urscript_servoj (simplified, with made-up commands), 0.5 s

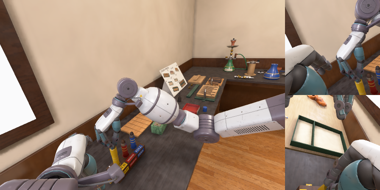R joints 75 7 -32 95 -129 96 162, 740 91 181, -1 0 -100, 37 93 -1, 0, tips 21 51 154, 34 65 155, 9 66 154. L joints 54 70 -23 130 63 -45 34, 646 228 265, 27 -37 -89, -86 32 -40, 119, tips 22 14 152, 30 -130 154, 6 -130 154. Torso joints 440. Base. Camera 327 346 592, 59 -70 -40, -79 -61 -10
right: servoj([1.3024, 0.1283, -0.5518, 1.6599, -2.2450, 1.6691, 2.8190])
right: rq_move(255)
right: set_thumb([0.021, 0.051, 0.154])
right: set_index([0.034, 0.065, 0.155])
right: set_middle([0.009, 0.066, 0.154])
left: servoj([0.9434, 1.2293, -0.4061, 2.2740, 1.0960, -0.7803, 0.5889])
left: rq_move(0)
left: set_thumb([0.022, 0.014, 0.152])
left: set_index([0.030, -0.130, 0.154])
left: set_middle([0.006, -0.130, 0.154])
set_torso([0.440])
set_base([0.000, 0.000, 0.0000])

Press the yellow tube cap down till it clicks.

right: servoj([1.2993, 0.1290, -0.5532, 1.6592, -2.2466, 1.6657, 2.8172])
right: set_thumb([0.022, 0.065, 0.147])
right: set_index([0.033, 0.057, 0.152])
right: set_middle([0.008, 0.061, 0.151])
set_base([0.000, 0.000, 0.0002])
